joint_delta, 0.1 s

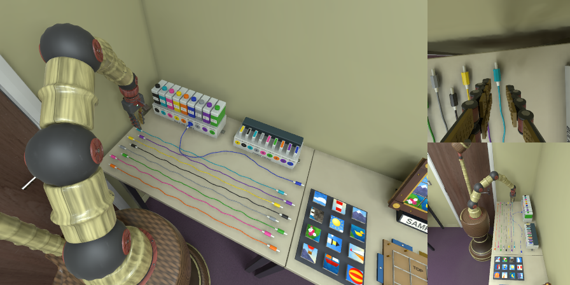R joints -35 32 28 80 7 37 -56, 552 396 892, 0 9 -100, 100 -7 0, 24. Torso joints 264. Base. Camera 60 -253 1708, 54 25 -80, 44 -90 2

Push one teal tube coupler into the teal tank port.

R494505500495500502479500 B500500500
